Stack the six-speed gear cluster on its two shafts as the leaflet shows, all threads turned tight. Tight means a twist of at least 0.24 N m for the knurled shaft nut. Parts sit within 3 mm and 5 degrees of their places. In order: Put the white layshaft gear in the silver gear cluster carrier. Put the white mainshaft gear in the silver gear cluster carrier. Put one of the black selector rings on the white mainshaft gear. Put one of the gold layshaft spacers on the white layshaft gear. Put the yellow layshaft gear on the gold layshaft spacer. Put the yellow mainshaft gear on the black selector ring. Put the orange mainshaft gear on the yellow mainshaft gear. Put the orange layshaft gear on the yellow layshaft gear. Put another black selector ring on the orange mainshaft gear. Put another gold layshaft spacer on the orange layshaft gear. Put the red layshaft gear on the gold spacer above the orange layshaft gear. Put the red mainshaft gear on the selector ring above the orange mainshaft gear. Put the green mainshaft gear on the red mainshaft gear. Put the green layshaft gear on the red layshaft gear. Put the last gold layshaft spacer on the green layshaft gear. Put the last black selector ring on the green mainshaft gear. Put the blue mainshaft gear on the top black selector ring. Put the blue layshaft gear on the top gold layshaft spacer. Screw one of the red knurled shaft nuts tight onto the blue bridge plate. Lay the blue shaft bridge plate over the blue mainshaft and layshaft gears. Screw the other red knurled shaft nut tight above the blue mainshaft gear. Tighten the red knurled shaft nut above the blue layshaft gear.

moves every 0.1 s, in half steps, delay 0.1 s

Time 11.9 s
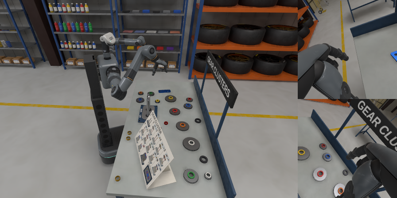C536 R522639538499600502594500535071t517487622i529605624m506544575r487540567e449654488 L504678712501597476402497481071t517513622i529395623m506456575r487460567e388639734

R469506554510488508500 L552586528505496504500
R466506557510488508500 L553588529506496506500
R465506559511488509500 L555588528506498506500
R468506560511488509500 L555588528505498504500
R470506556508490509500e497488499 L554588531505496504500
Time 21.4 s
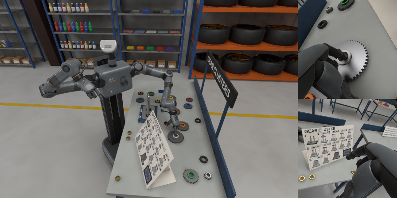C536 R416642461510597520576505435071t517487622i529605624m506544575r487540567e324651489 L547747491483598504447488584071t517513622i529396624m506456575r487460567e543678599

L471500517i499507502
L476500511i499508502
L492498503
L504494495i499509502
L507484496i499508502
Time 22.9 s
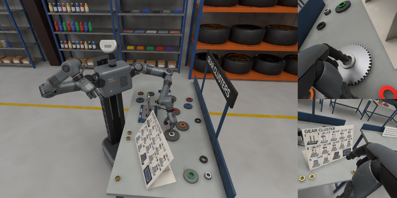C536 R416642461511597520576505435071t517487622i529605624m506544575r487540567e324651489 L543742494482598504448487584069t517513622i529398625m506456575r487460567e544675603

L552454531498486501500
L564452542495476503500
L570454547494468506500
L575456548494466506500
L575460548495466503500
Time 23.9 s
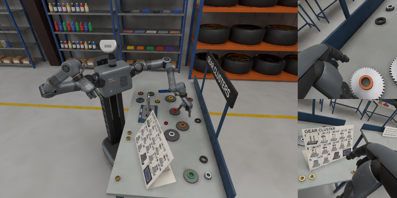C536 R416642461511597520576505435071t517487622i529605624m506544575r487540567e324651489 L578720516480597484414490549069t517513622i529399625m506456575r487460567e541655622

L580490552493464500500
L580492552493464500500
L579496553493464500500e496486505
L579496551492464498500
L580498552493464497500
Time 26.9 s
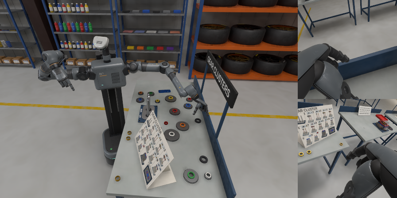C536 R360642496517597515548505412071t517487622i529605624m506544575r487540567e287651550 L605717503495591459400494500069t517513622i529399625m506456575r487460567e536659602

L502500499 B480501466
R506500494 L506504498 B488501481
L506506498 B498500493
R507502493 L506504501 B509500500
B520500498
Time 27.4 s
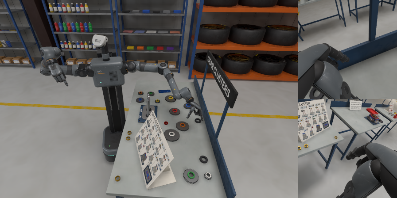C536 R349642508518597513540505408071t517487622i529605624m506544575r487540567e279651573 L594716493491591459401494509069t517513622i529399625m506456575r487460567e532659596

L500504493 B530500495
B540500491
R500502493 B549500489
B555499488
B561499489
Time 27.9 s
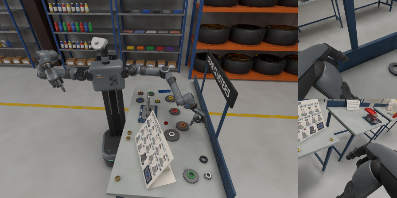C536 R351642488518597513538505408071t517487622i529605624m506544575r487540567e282651557 L595716469490591459401494511069t517513622i529399625m506456575r487460567e535659577

B564499491
B565499492
B564499491
B562499492
B556500493
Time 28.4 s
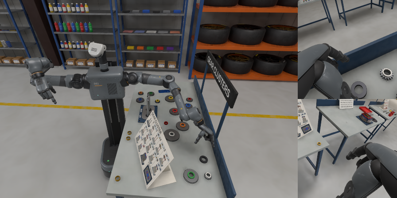C536 R352642455519597512535505406071t517487622i529605624m506544575r487540567e286651527 L596717426489591460401494515069t517513622i529399625m506456575r487460567e540659536

B549500494
B542500494
B533500494
B522500496
B511500498
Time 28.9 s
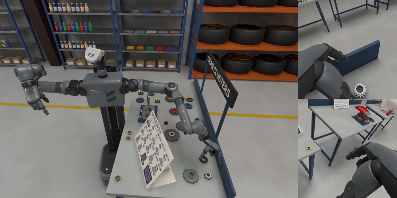C536 R353643432519597512533505406071t517487622i529605624m506544575r487540567e288651504 L596717398488591460402494517069t517513622i529399625m506456575r487460567e542659508

hold
hold
hold
hold
hold
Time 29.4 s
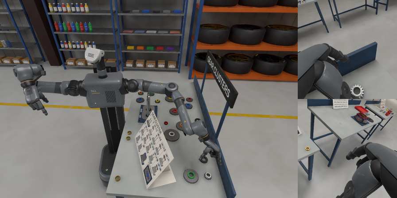C536 R353642432519597512532505405071t517487622i529605624m506544575r487540567e288651502 L595716397488591460402494517069t517513622i529399625m506456575r487460567e542659504

hold
hold
hold
hold
L500504500i500498499
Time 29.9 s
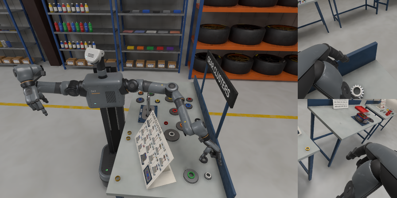C536 R353642431519597512532505406071t517487622i529605624m506544575r487540567e288651502 L595717397488591460402494517069t517513622i529399625m506456575r487460567e542659505

L500524500t500494502i500504500
L501546504t500489502i499509500
L500566507t500489501i499508499
L501578509t500488500
L500570507t500490500i500505499
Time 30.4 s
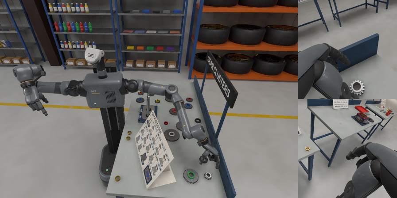C536 R353642431519597512532505406071t517487622i529605624m506544575r487540567e288651502 L595728398487591460402494517052t517502624i527410626m506456575r487460567e542663504

L499554506t500494500
L499528503t500495500i500505500
L498508501t500496500i500504500
Lt499500500i500501500
Lt500491500i499509500m500500499r500500499
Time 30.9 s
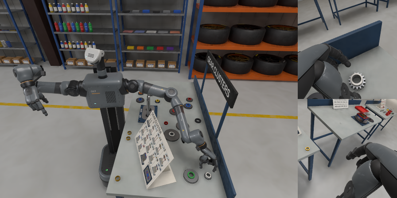C536 R353642431519597512532505406071t517487622i529605624m506544575r487540567e288651502 L595738399488591460402494517039t517492624i527416625m506456575r487460567e541669503

Lt499500500i500501500m500499500r500499500
Lt500495500i499506500r500500499
Lt500502500i500497500m500500501r500500501
hold
hold
hold
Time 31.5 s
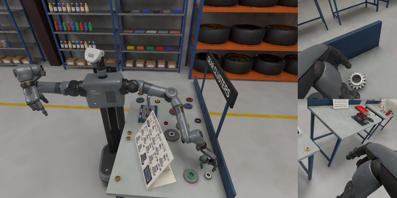C536 R353642431519597512532505406071t517487622i529605624m506544575r487540567e288651502 L595738399488591460402494517036t517489624i527419625m506456575r487460567e541669503

hold
L504512492r500500499
L509526484
L508536480
L508540483
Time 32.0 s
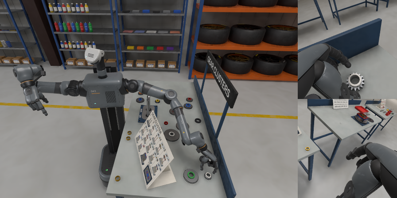C536 R353642431519597512532505406071t517487622i529605624m506544575r487540567e288651502 L596741397487591460402494517037t517490624i527418625m506456575r487460566e540671500

L507540488
L505536497
L502528499
L500520500
hold
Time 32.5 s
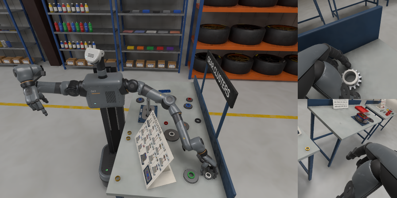C536 R353642431519597512532505406071t517487622i529605624m506544575r487540567e288651502 L598751395488591460402494517037t517490624i527418625m506456575r487460566e536679494

L498508501i500499500
hold
hold
L500504500t500498500i500502500
L500500500t500496500i499505500
hold
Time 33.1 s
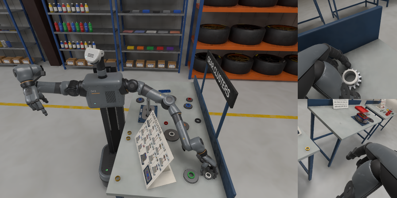C536 R352642431519597512532505406071t517487622i529605624m506544575r487540567e288651502 L598751395488591460402495517037t517490624i527418625m506456575r487460566e536679494

Lt500497500i499505500
Lt500497500i499505500
Lt500497500i499505500
Lt500497500i499505500
Lt500496500i499506500
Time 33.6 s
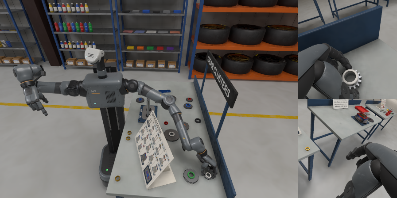C536 R353642431519597512532505406071t517487622i529605624m506544575r487540567e288651502 L598750395488591460402494517028t517485624i526425625m506456575r487460566e536679494

Lt500496500i500506500
Lt500496500i500506500
Lt500499499i500503499
Lt500492499i499509498m500500498r500500499
Lt501484497i499516495m500500497r500500497
Lt502479496i499520494m500500497
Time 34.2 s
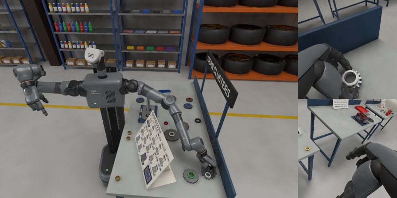C536 R353642431519597512532505406071t517487622i529605624m506544575r487540567e288651502 L598751395488591460402494517023t517483624i526430625m506456574r487460566e536679494

Lm500500497r500500497
Lt502479496m500500497r500500497
Lm500500497r500500497
Lm500500497r500500497
hold
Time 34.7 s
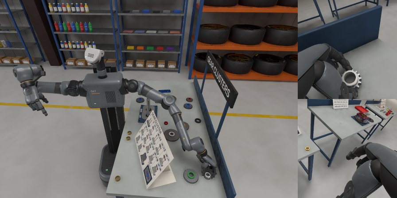C536 R353642431519597512532505405071t517487622i529605624m506544575r487540567e288651502 L597750394487591460402494517022t516482624i526431625m506456570r487460561e536679494

Lt503479496m500500497r500499497
L500498500
L500484500m500500497
L497466502t504482497i499516496m500500497r500499499e513472513
L483444504500502500500t504488498i499510498r500499499
L471426507500506500500t504490499i499510498m500499498r500499499
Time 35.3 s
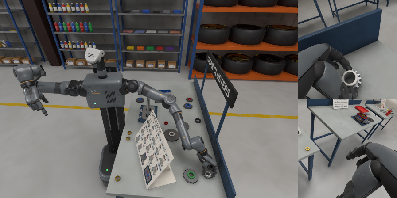C536 R353642431519597512532505406071t517487622i529605624m506544575r487540567e288651502 L597747395488591460402494517022t515481624i526431625m506456565r487459557e538676496

L460420512500518500500t503488498i499513497r500499499
L456418513500528500500t503486497i499515496
L455424511498534501500t502483497i498517496
L456434510499538503500t502481496i498518494
L458436509501538502500t503480496i498520494
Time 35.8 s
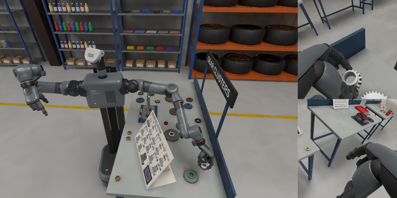C536 R353642431519597512532505406071t517487622i529605624m506544575r487540567e288651502 L587727398481591463406495535022t517481624i526430625m506455563r486457556e543660508

L458438509500538500500
L458438509500538500500
L458436509500538500500t504479496
L458436509499538503500
L458438509499536503500
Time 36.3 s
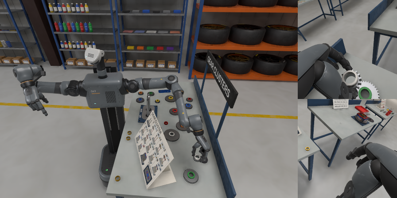C536 R353642431519597512532505406071t517487622i529605624m506544575r487540567e288651502 L575710401470591472424495565022t516481624i526431625m506455563r486457556e542647515

L457438507500536500500
L453438509500538500500
L451440509501538502500
L449444510501538502500
L446450512498538501500
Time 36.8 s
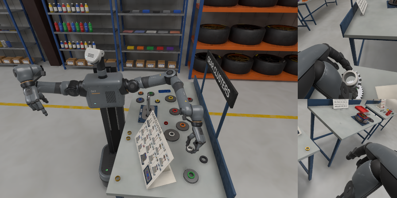C536 R353642431519597512532505406071t517487622i529605624m506544575r487540567e288651502 L562694404462591485451494587022t516481624i526431625m506455563r486457556e541639518

L443452512498536501500
L441458513501536502500
L437462513501538502500t505479496
L432470514500538500500
L431476515500536500500
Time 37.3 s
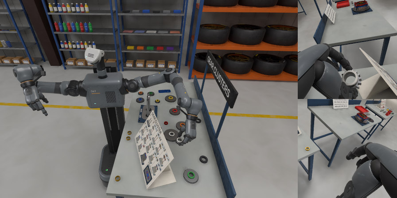C536 R353642431519597512532505406071t517487622i529605624m506544575r487540567e288651502 L546682408458591499484494599022t516481624i526431625m506455563r486457556e540635519

L429482516499536503500
L429488516501536502500
L429494516500536500500
L426498515500536500500
L426502515501536502500
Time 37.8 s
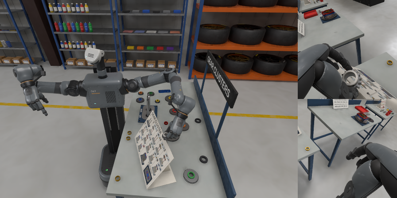C536 R353642431519597512532505406071t517487622i529605624m506544575r487540567e288651502 L526678413461591513519494598022t517481624i526431625m506455563r486457556e540635518

L426502515501536502500
L426504515500536500500e504514481
L427504517500536500500e503514479
L427504517499536503500e504520473
L426506515499536503500e503522469
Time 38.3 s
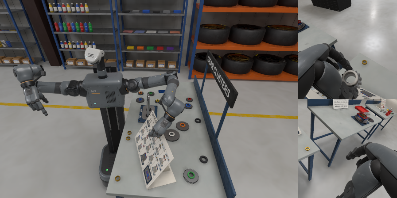C536 R353642431519597512532505406071t517487622i529605624m506544575r487540567e288651502 L506679418468591526551494586022t517481624i526431625m506455563r486457556e541639513

L425506517500536500500e503526465
L426506518500536500500
L427508517500536500500
L426510515500536500500
L426512515501536502500
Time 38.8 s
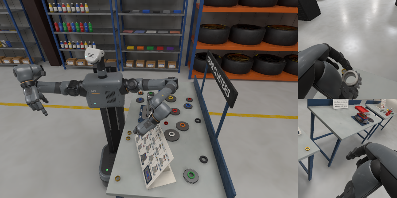C536 R353642431519597512532505406071t517487622i529605624m506544575r487540567e288651502 L486681423478591535578494563022t517481624i526431625m506455563r486457556e541647504

L423510518501536502500
L421512519500530500500
L420512520500524500500e487518456
L433510518498514501500
L451508513
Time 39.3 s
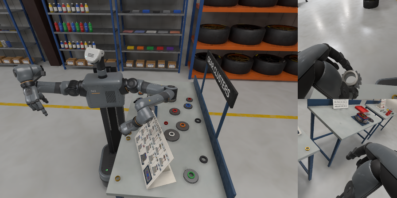C536 R353642431519597512532505406071t517487622i529605624m506544575r487540567e288650502 L465685428490591541593494536022t517481624i526431625m506455563r486457556e538655490

L475506509
L492498503501500502500
hold
L502500499
hold
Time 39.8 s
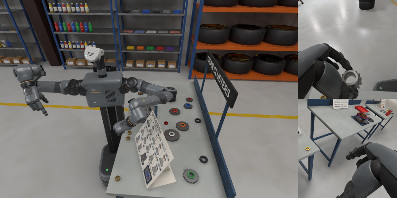C536 R353642431519597512532505406071t517487622i529605624m506544575r487540567e288650502 L458686430490591541594495534022t517481624i526431625m506455563r486457556e537657487

B495500500
B486500500
B475500500
B466500500
B458500499
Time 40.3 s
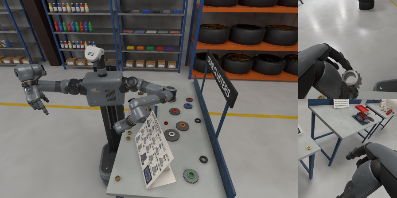C536 R352643436519597512532506406071t517487622i529605624m506544575r487540567e287650508 L457687434490591541594495534022t517481624i526431625m506455563r486457556e536657493

B450500499
B444500499
B439500500
B436500500
B434500499
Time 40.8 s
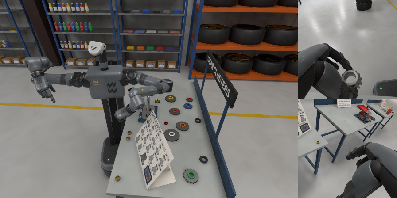C536 R349643465519597512532505405071t517487622i529605624m506544575r487540567e284650537 L454686463490591541594495534022t517481624i526431625m506455563r486457556e533657521

B434500499
B435500499
B437500499
B441500499
B447500499
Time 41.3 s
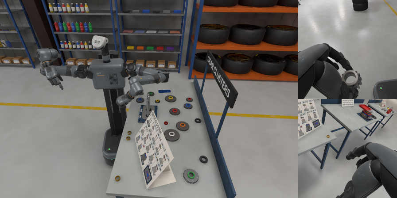C536 R345642502519597512532505405071t517487622i529605624m506544575r487540567e281650573 L450686500490591541594495534022t517481624i526431625m506455563r486457556e530657557

B454500500
B462500500
B471500500
B480500500
B490500500
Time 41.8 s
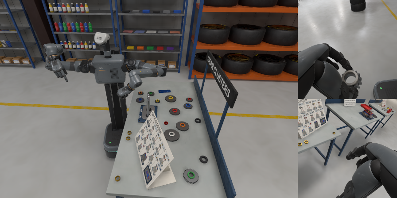C536 R342642526519597511532505405071t517487622i529605624m506544575r487540567e278650597 L448686524490591541594495534022t517481624i526431625m506455563r486457556e527657580

B499500504
B508500514
B516500530
L504500495 B523501545
R507500493 B529502557
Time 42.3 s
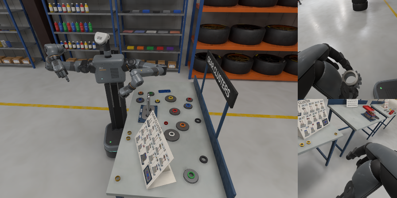C536 R346642523519597512535505407071t517487622i529605624m506544575r487540567e280650591 L451686525489591540593495537022t517481624i526431625m506455563r486457556e529657584

L506502498 B534502564
R506500498 B537502568
B539502570
B538503571
L501498502 B536502568
